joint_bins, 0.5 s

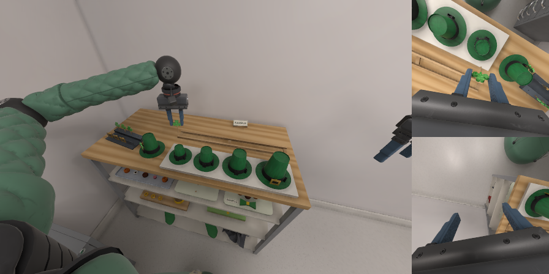R joints 93 82 -77 127 -80 102 -160, 551 -454 216, 0 0 -100, -42 91 0, 89. L joints 86 61 -72 127 99 -102 80, 595 267 187, -4 -2 -100, -24 97 -1, 35. Torso joints 590. Base. Head 14 39. Camera 142 20 520, 74 19 -64, 25 -97 0

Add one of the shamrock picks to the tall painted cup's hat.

129 128 126 128 128 127 128 207 137 83 121 132 129 131 215 73 129 128 128 128 128 128
